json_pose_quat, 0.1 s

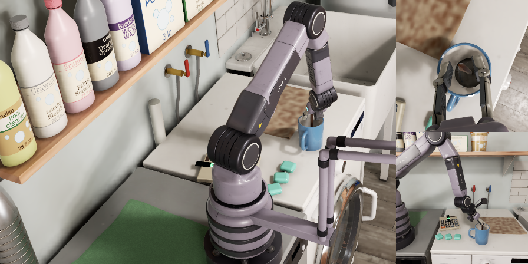R 495 -3 117, 53 37 -76, 57 -82 1, 29. Camera -950 -536 1182, 68 45 -58, 48 -87 -11
{"arm": {"position": [0.495, -0.003, 0.117], "rotation": [0.101, -0.895, -0.283, -0.329], "gripper": 0.029}}

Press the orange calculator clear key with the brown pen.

{"arm": {"position": [0.480, -0.014, 0.142], "gripper": 0.046}}
